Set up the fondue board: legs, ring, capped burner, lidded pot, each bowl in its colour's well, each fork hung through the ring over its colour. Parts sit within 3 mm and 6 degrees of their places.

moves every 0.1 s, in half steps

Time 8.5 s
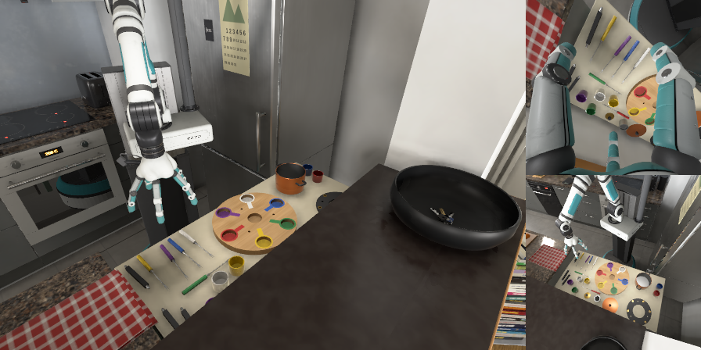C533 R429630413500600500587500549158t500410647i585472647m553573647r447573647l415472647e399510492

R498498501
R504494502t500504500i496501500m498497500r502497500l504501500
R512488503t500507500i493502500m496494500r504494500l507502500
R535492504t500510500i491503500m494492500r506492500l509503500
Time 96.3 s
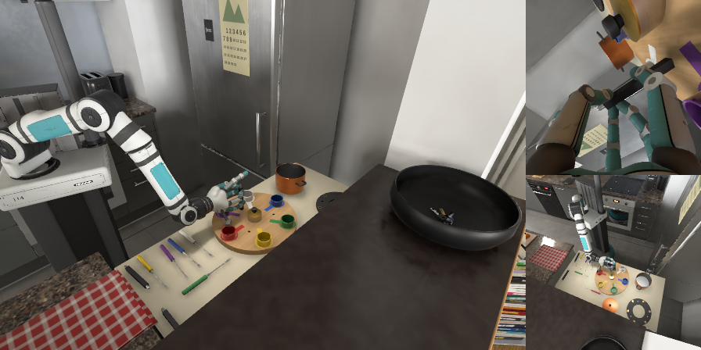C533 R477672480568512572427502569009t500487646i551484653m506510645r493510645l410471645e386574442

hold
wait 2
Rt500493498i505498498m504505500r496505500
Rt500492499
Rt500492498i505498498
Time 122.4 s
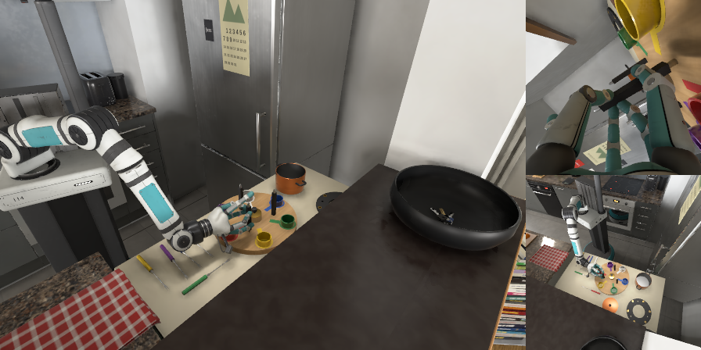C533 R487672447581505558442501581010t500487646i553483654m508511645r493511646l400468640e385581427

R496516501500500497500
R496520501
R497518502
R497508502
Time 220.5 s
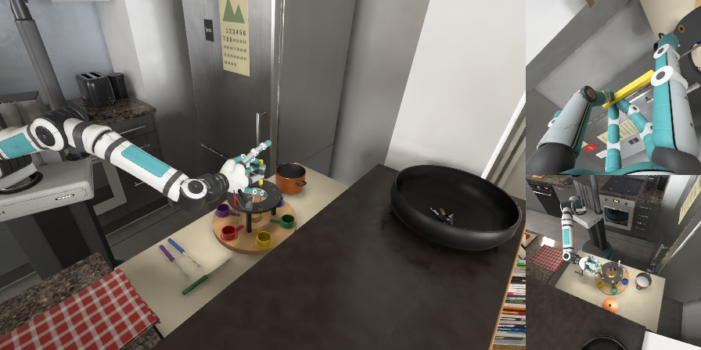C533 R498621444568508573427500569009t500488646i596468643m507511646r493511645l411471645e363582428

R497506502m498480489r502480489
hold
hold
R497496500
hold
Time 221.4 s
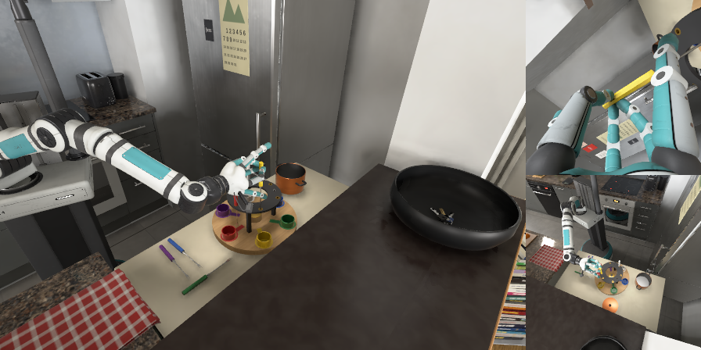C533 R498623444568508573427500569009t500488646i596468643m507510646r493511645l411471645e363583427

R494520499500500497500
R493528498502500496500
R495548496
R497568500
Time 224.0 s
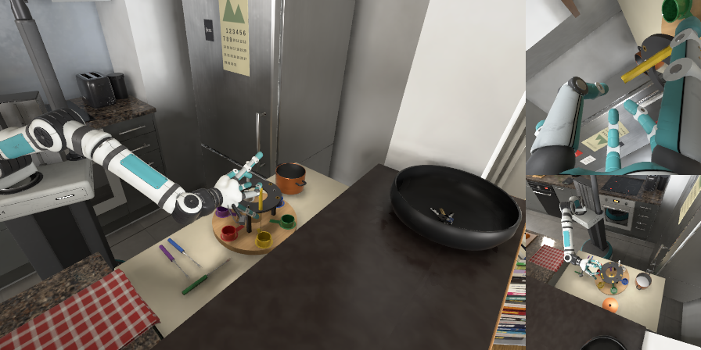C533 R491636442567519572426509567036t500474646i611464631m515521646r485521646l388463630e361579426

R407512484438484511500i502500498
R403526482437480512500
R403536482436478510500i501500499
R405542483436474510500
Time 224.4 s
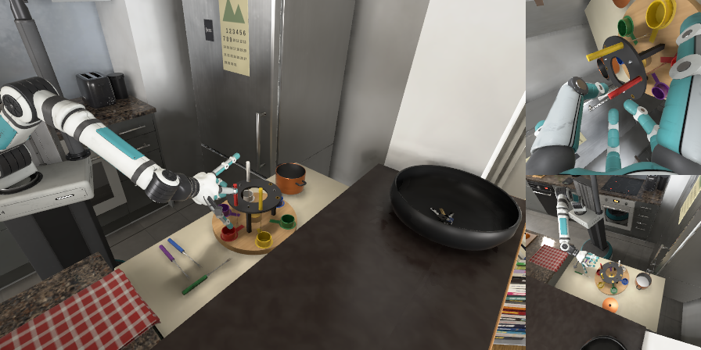C533 R470642438555556562417531546036t500474646i612464629m515521646r485521646l388463630e349560430

R405546486436470510500
R408550486440468510500
R408554486443464510500
R409558485444460512500
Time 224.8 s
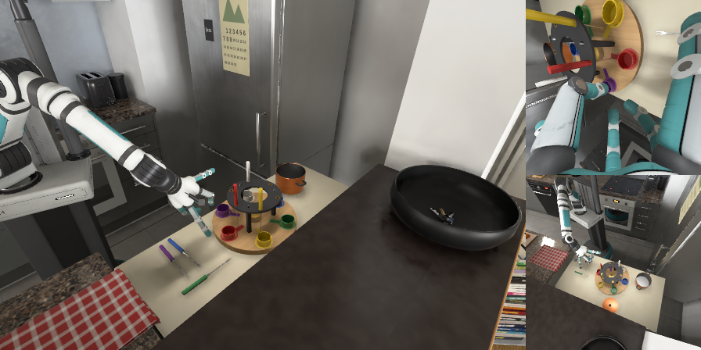C533 R449654434538583541408538509036t500474646i613464629m515521646r485521646l388463630e341550435

R411562486446456510500
R411568486448454511500
R411572486452452513500
R413576487457450516500
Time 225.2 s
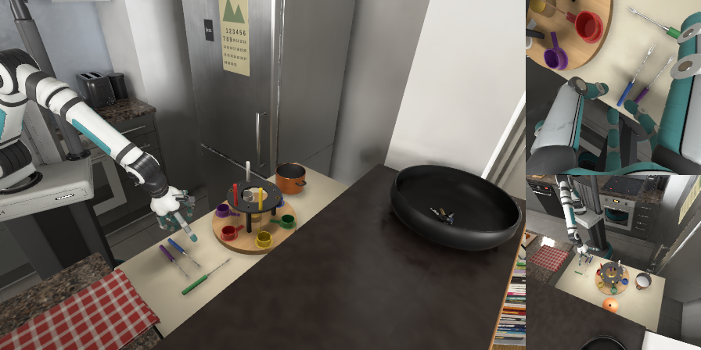C533 R429669430521597515410525464036t500474646i613464629m515521646r485521646l388463630e337547439

R419580488463450517500
R433582490472456516500
R450576492481466514500
R468558497488480511500
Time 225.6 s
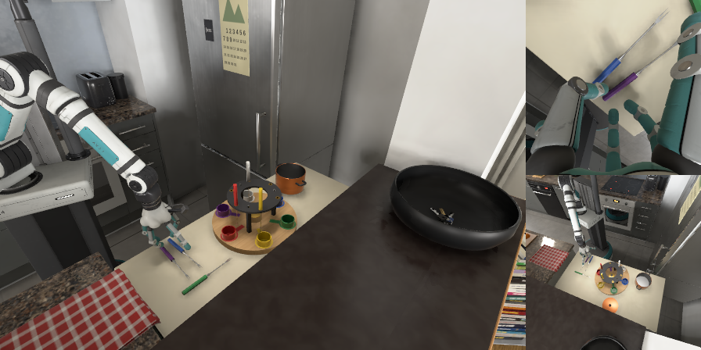C533 R414687427507600499426504433036t500474646i613464629m515521646r485521646l388463630e341550441

R484536499495492506500
R494516499
hold
R498496501500500500500
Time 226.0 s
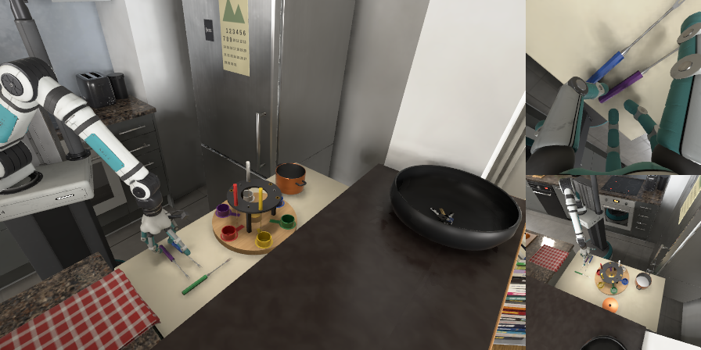C533 R412693427504600496428501430036t500474646i613464629m515521646r485521646l388463630e344552441

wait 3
R497498500
hold
R499500498
hold
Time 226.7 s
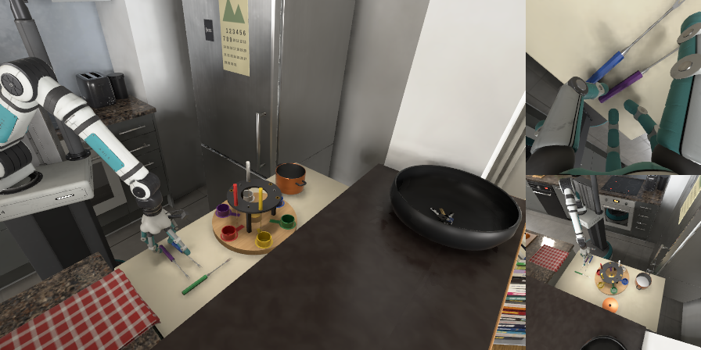C533 R413693427504600496428500430036t500474646i613464629m515521646r485521646l388463630e344552441

hold
hold
R497506500500498500500t500502500m498498500r501498500
R496516498t500504500m497497500r502497500
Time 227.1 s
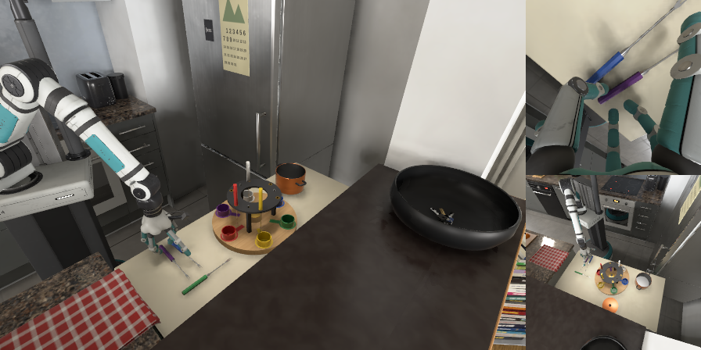C533 R413694426504600497429500430034t500475646i613464629m515520646r485520646l388463630e345553441

R496524498r502497500
R497526500t500504500m498497500r502497500
R497520500t500504500m498496500r502497500
R497512500m498496500r502496500
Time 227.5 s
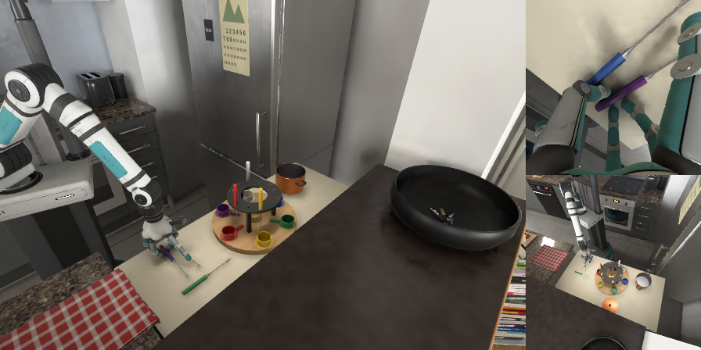C533 R412699426504600497429500430024t500480646i613464629m512516646r488517646l388463630e348556440

Rt500504500m497496500r502496500
Rt500504500m497496500r502497500
Rm497496500r502497500
Rt500504501m497496500r502497501
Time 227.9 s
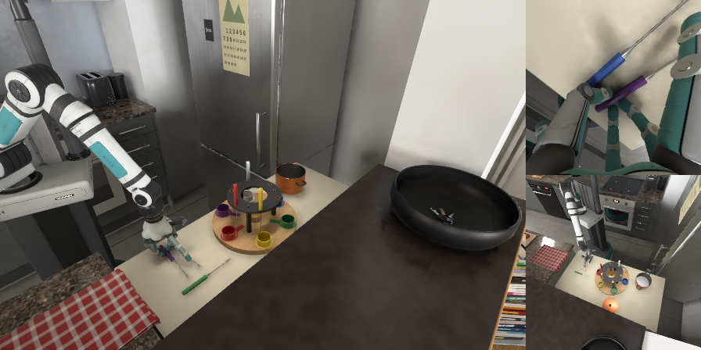C533 R412699426504600497429500430015t500484646i613464629m509512647r490513646l388463630e348556440

Rt500504501m497496500r502497501
Rt500499500m500499500r503497501
R496498501t500505497i499500501m497495497r503497498
R497494502t500514491i496501503m492489492r507491493l502501502
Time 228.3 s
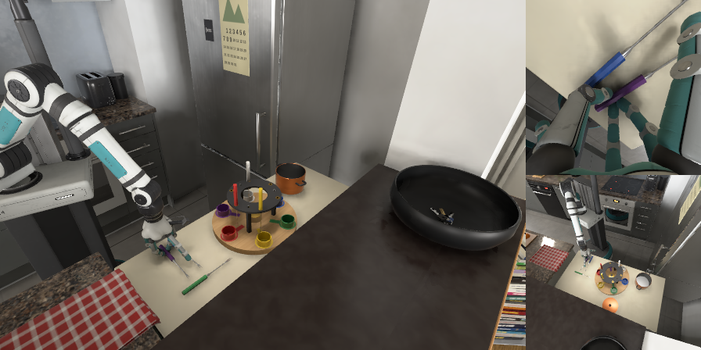C533 R412699426504600497429500430011t500485647i612464629m508511647r493511647l388463630e348556440

R498480501t500523485i494502505m488484487r510485488l505502505
R498464501498498501500t500524484i494502505m488482486r510484487l507503506
R503438508493484498500i494502505l507502506
R515416517488468494500i494502505l506502505
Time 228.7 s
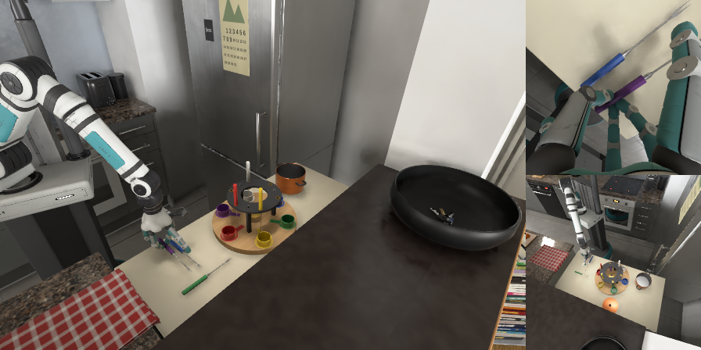C533 R414689427506600493435499424009t500487646i605466635m506510646r493510645l394466636e344552442

R523410525484452495500i494502504m490482487l506502505
R530418530479440498500i494502504r509484488
R533426531474436502500i494502504
R534432532472436503500i493502504
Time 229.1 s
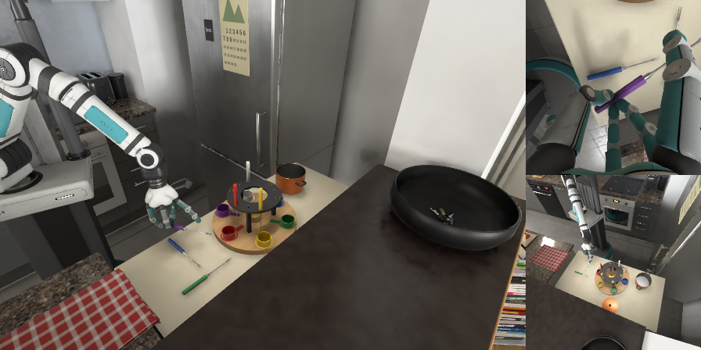C533 R421671433512597480475484404009t500487646i598468640m506510646r493510645l400467640e336545449

R535436534472438506500i493502504
R535438534469438505500i493502504
R535440534468438507500
R533444535464440509500
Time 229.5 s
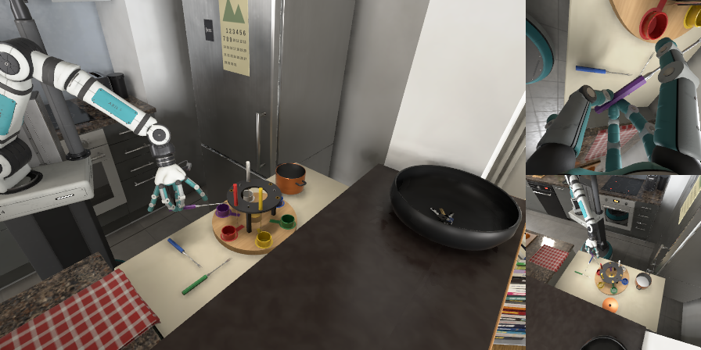C533 R429658440520591465523461411009t500487646i591470644m506510646r493510645l400467640e332543455

R535444534463442510500
R535444534462444508500i499501501m491481487r508483488
R536446535460446510500
R537448537457448512500
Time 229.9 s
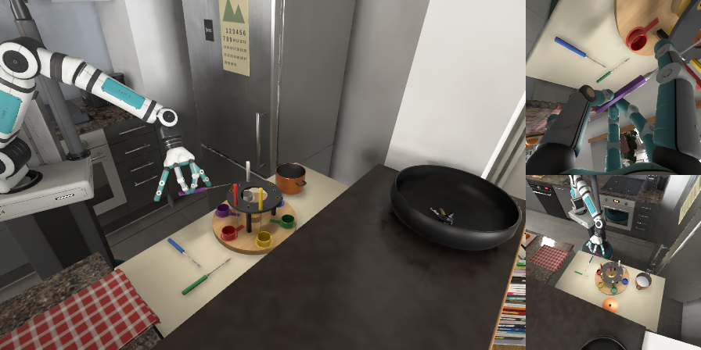C533 R438646448532580450559442444009t500487646i590471645m506510646r493510645l400467640e332543461

R537450537454448512500
R536450535452450513500
R536452535449454512500
R539452536449456512500
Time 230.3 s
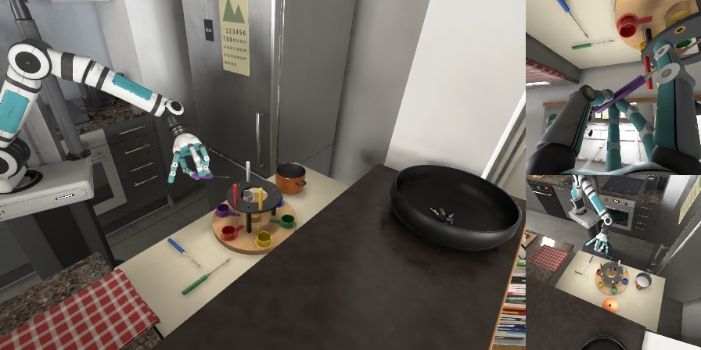C533 R447634456546563437578437494009t500487646i590471645m506510646r493510645l400467640e333545467

R540454538447458512500
R540456538444460512500
R538460539442464513500
R540462538439468512500i500500499m492481487r507483488
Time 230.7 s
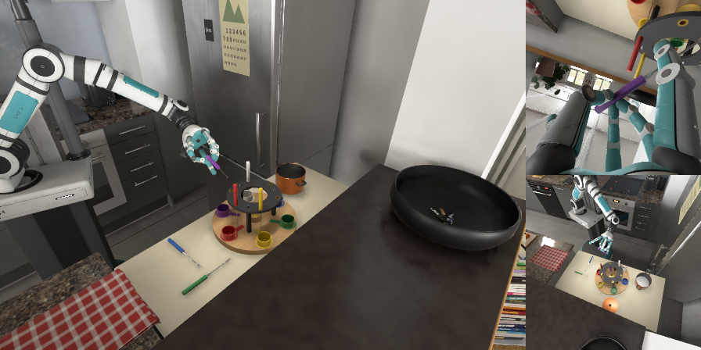C533 R457624464560539430579454542009t500487646i589471646m506510646r493510645l400468640e337549473

R543466538438470514500
R543472538438474514500
R538486534443478510500
R531500529449482508500
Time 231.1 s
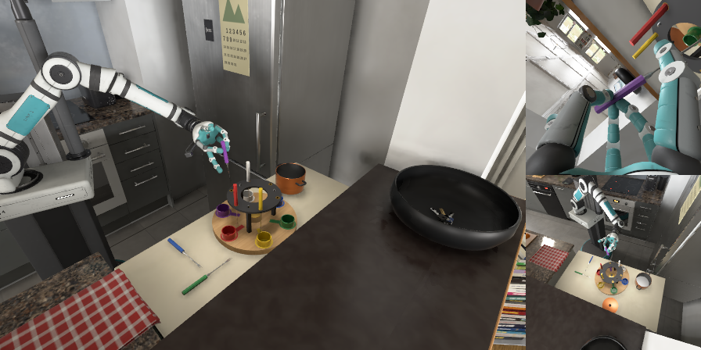C533 R467619472570513430571488569009t500487646i589471645m506510646r493510645l400468640e343556478

R520514517466488508500
R509520508482494506500
R501514502m493480487r507482488
hold
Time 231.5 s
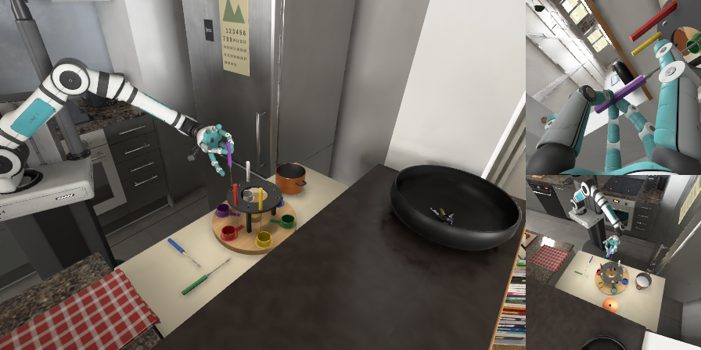C533 R469623475573507432568500573009t500487646i589471645m507510646r493510645l400468640e347561481

R498498497500500500500
hold
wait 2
R496500501
R494502505
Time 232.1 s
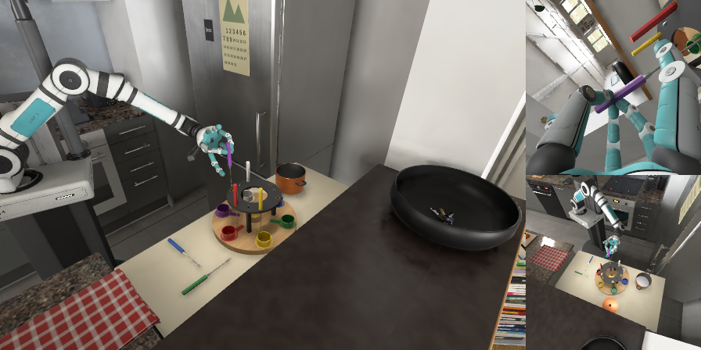C533 R469623474573507432568500573009t500487646i589471645m507510646r493510645l400468640e347561481

R492504506m493480487r506482488
R494504505
R496502501
R497502500
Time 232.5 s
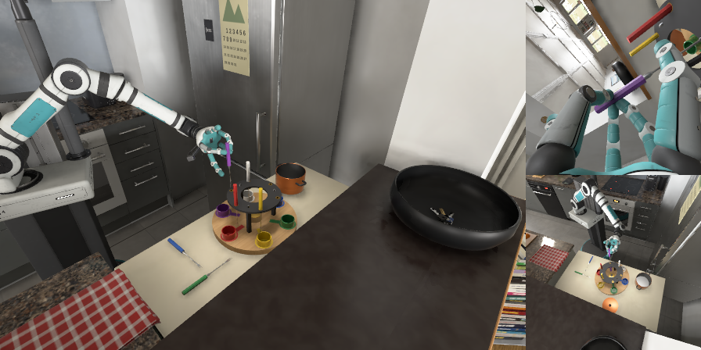C533 R468624476573507432568500573009t500487646i589471645m507510646r493510645l400468640e347561482

R498506497
R499508498
R499508498
hold
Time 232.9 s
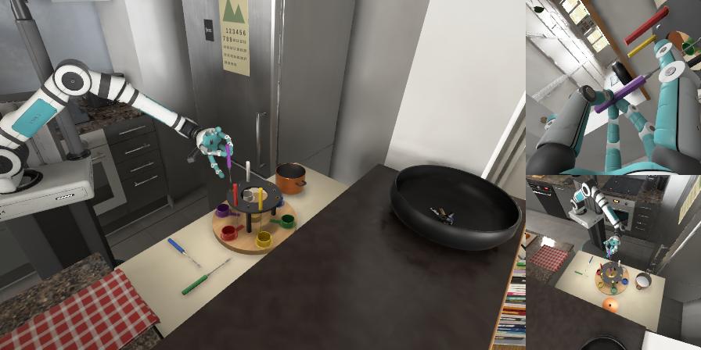C533 R468626476573507432568500573009t500487646i589471645m507510646r493510645l400468640e347562482

Rm494480487r505482488
hold
hold
hold
